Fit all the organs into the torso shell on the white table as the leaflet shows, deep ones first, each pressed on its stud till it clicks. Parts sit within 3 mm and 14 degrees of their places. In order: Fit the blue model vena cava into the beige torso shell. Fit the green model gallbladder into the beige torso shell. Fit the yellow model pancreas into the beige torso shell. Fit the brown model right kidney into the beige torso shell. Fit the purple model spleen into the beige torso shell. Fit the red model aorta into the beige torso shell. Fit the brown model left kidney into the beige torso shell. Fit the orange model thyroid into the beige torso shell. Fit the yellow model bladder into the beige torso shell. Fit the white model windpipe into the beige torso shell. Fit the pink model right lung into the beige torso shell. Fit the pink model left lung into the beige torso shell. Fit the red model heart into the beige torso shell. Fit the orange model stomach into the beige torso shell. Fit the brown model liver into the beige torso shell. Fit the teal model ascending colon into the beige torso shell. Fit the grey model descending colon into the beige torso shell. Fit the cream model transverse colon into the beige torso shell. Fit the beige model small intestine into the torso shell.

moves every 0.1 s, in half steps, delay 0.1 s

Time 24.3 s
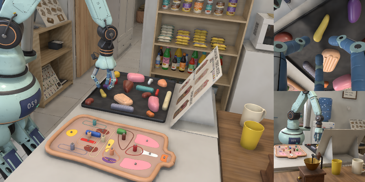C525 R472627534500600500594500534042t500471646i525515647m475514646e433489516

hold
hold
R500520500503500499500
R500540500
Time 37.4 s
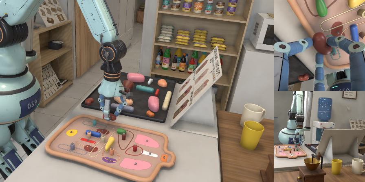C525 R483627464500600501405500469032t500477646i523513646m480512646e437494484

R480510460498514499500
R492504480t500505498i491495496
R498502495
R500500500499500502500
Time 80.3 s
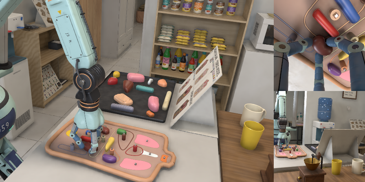C525 R471636428500600500600500498031t500477646i521512646m480511646e432497440

R500500500500500500500t500504499i491494497m508500498
hold
hold
hold
R500500500500500500500
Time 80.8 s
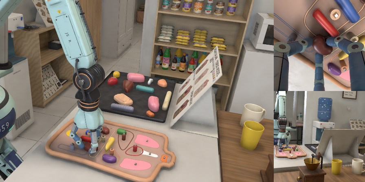C525 R471636428501600500600499497031t500477646i522512647m480511646e431497440

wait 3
Ri491494496m507500498
R502504501t500502499i496497498m504500499
R501508503499500502500t500499500i501500500m499500500
Rt500498500i502502500m498501500
hold
R499498502
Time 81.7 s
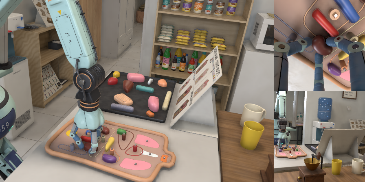C525 R471636428500600500600500497033t500475646i521512646m478511646e432497440

R500484500m500501500
R506462505499498502500i503501501
R512444511t500499500m499502500
R531448527500496500500t500487500i511506500m488508500
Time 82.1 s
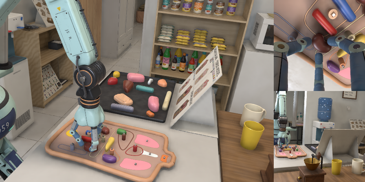C525 R472631429500600500600500498036t500474646i524513647m478512646e428493442

R554464548500492500500t500476500i520512500m479513500
R577482569500490500500t500479500
R591496581500490500500
R597500588500488500500
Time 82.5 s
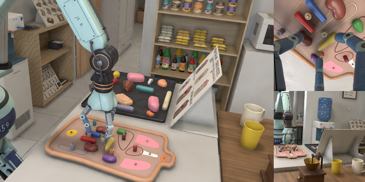C525 R482624438500600500600500503074t500454647i539523647m461522647e429494447

R599502591500486500500
R601502592501486498500t500499500
R602504591501488498500
R596510585501490498500
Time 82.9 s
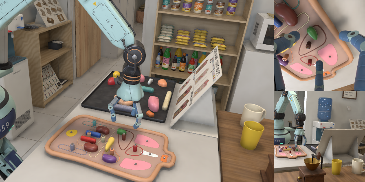C525 R504624458499600499599501512084t500450646i544525647m457525646e440504456

R586516578501490498500
R567516562501490498500
R546512542
R524508519501498498500
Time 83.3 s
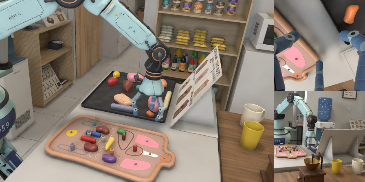C525 R524627476499600499598501521084t500450646i544525647m457525646e451521466

R510504507
hold
hold
R500500500501502498500t500501500i499499500m501499500
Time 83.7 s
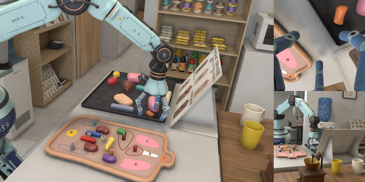C525 R526628478499600499598501521084t500450646i544525647m457525646e452523467

R500502504501522498500t500512500i490494500m510494500
R501506512500544500500
R501510521500560500500t500512500i490494500m510494500
R502512523500570500500t500501500i498499500m501499500
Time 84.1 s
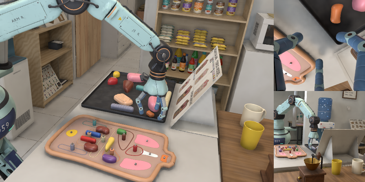C525 R526628479500600500600500504068t500459647i537521647m463521647e452523467

R501512521500574500500t500505499i494497499m506497499
R501512521500574500500t500505500i496498500m504498500
R501510521500566500500t500505500i496498500
R500510518500554500500t500501500i498499500
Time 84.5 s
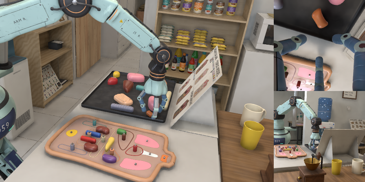C525 R527631484500600500587500451054t500465646i531518646m469518646e453525470

R500520509500530500500t500504499i493496498m507496498
R501530503t500502500i498499500m502499500
R500528500t500505499i495497498m506497498
R500518500t500499501i502501501m498501501
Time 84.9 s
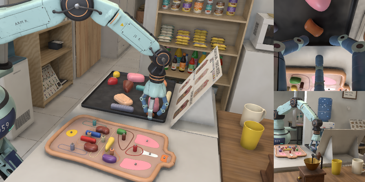C525 R527636487499600500572501431045t500469646i526515646m474515646e454529471

R502510501t500498501
R504504502
R509502505
R512500506
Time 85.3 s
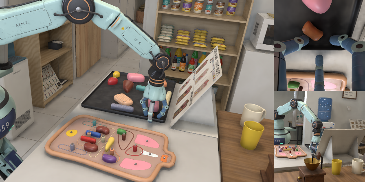C525 R527638487500600500572500431047t500468647i528516646m473516646e455531471

R513500509
R513498509
R508496506
R504490502
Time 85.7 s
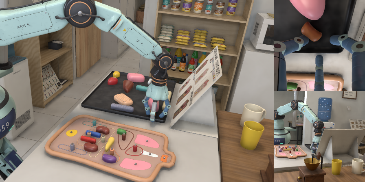C525 R530638489500600500572500431047t500468647i528516646m472516646e456534472

R502480501
R499474502t500506500i496498500m504498500
R494472515500494500500
R489470530500486500500i496498500m504498500
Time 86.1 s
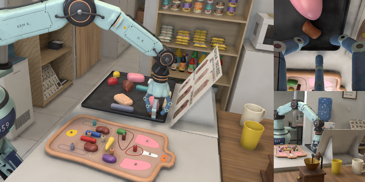C525 R530634489500600500572500431046t500469647i527516647m473516646e455532472

R485468537500482500500t500503499i496498499m504498499
R487470534500484500500t500506498i492495498m508496498
R492480520500490500500t500499500i499499500m501500500
Rt500498501m498501501
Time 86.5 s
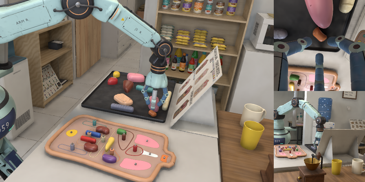C525 R528627496500600500580500440033t500476646i521513646m479513646e452527475

hold
Ri502501501
R500504500
R499522502500504500500
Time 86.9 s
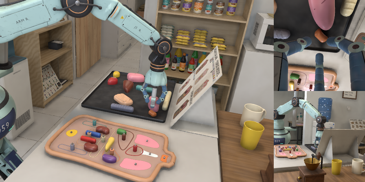C525 R527627497500600500581500441036t500474647i522513647m477513647e452526476

R496542503500508500500
R497546501
R500540500
R500530500
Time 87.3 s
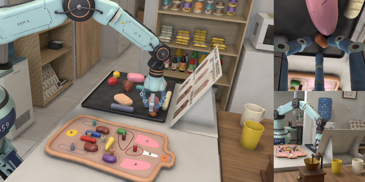C525 R527634497500600500579500438036t500474647i523513647m477513647e453530476

R500520500
R500508500
hold
hold
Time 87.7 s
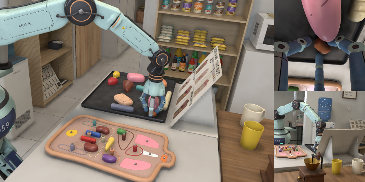C525 R527638497500600500579500438036t500474647i523513647m477513647e454533477

Rt500506500i495497500m504497500
hold
Rt500506500i495497500m504497500
Rt500506500i495497500m505498500
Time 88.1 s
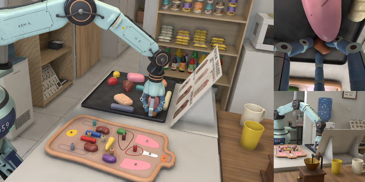C525 R527638497500600500579500438027t500479647i519511647m480511647e454532477

Rt500506500i499499500m505498500
Rt500502499i497498498m502499499
Rt500504497i492495496m506497497
Rt500506496i488493494m508496496
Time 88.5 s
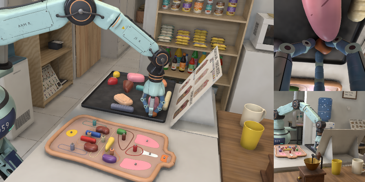C525 R527638497500600500579500438023t500482647i519511647m482510647e454532477

hold
Rt500505498m507497497
Ri491494496
Rm507498497
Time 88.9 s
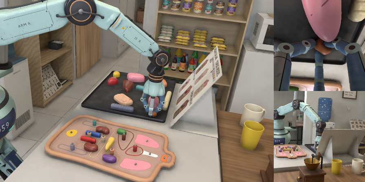C525 R527638497500600500579500438021t500483646i518510647m483509646e454532477

hold
R500498500
R500486500
R500470500
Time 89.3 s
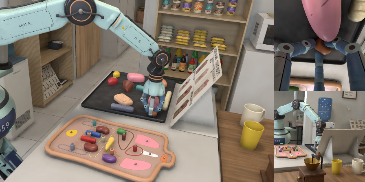C525 R527638497500600500579500438021t500483646i518510647m483509646e454532477

R500452496500502500500
R502444487500506500500
R504458466500514500500
R506478440500522500500
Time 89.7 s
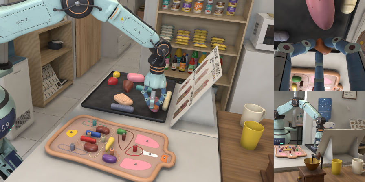C525 R527627495500600500576500436021t500483646i518510647m483509646e452527475

R509492417499532502500
R510498397499540502500
R512500389500544500500
R511500387500544500500i489495495m507499497
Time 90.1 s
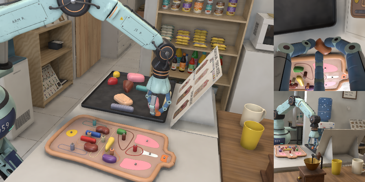C525 R529626476500600500557500418021t500483646i518510647m483509646e452524467

R512500385498544499500
R513502383497546501500
R512504385499546502500
R511508387500544500500
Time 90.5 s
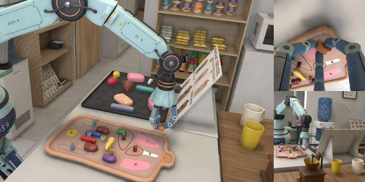C525 R532626450499600500526500403021t500483646i518510647m483509646e453525454

R510512397498540499500
R509514408498534499500
R508512432498526499500
R504510457498516499500
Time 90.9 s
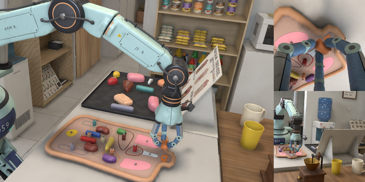C525 R534629428500600500497500400021t500483646i518510647m483509646e455532443

R501504480498508499500
hold
hold
hold
R504510502500504500500
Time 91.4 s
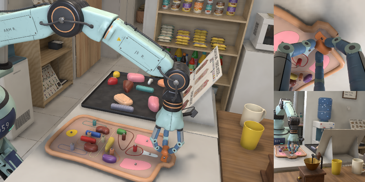C525 R534629424500600500492500400021t500483646i518510647m483509646e455534440

R505518503500506500500
R505522503500504500500
R502520501
R500518500
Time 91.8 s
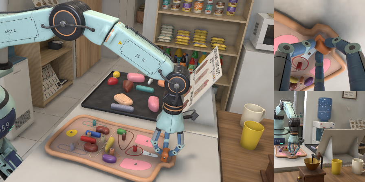C525 R535633425500600500489500401021t500483646i518510647m483509646e456537440

R500516500
R500514500t501504499m506499498
R500512500
R500514500
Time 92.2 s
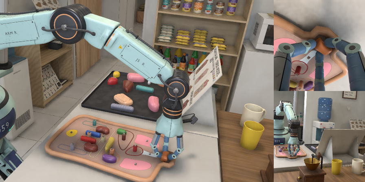C525 R535636425500600500489500401021t500484645i517511647m483510646e457539440

R502516501t501502499m508499497
R502516501
hold
hold
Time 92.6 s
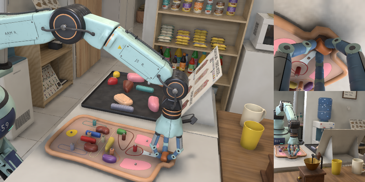C525 R535636425501600500489500401020t500485645i516511646m483510646e457539440

R503516499
R503518499
Rt500503499i492494496m508495496
hold
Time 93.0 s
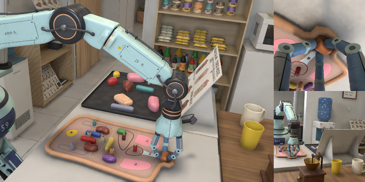C525 R535636425501600500489500401020t500485644i516511646m482510646e457539440

R503518499
hold
R503516499
R503506499
R503494499
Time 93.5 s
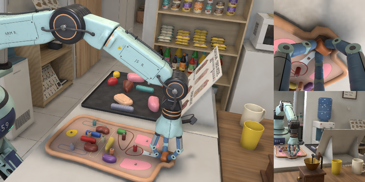C525 R535636425501600500489500401020t500485644i516511646m482509646e457539440

R503486499
R502482501m507498498
R500488500t500503499i494496498m504500499
R500496500
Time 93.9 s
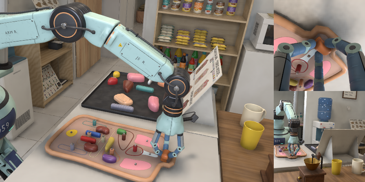C525 R535633425500600500489500401021t500484645i517511646m483508646e456538440

Rm504499499
Ri492496497
hold
R496506500500506500500t500504499
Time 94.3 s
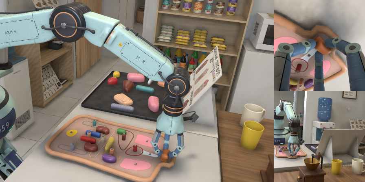C525 R535633425500600500489500401021t500484645i517511647m482509646e456537440

R496512500500512500500m505498498
R498514499i492495497
R498514499t500504498
R498512499
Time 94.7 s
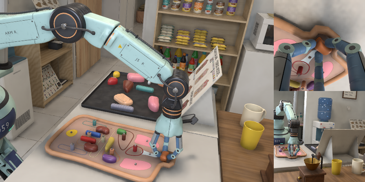C525 R534636425500600500483500401021t500484646i517511647m482508646e456538440

R498514499t500504498i491495496m506498498
R498516499t500504498
R498520499i490495496m505498498
hold
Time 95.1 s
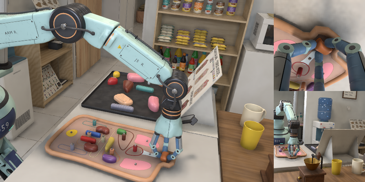C525 R534636425501600500484500401019t500485644i517511646m483508646e456538440

Rt500503500i491494497m507498497
hold
hold
R498508499
R499498497
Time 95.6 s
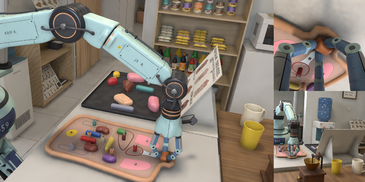C525 R534636425501600500484500401019t500485645i517510646m483508646e456538440

R501490498
R500486500
R500490500t500505498i490495495m505498498
R500496500
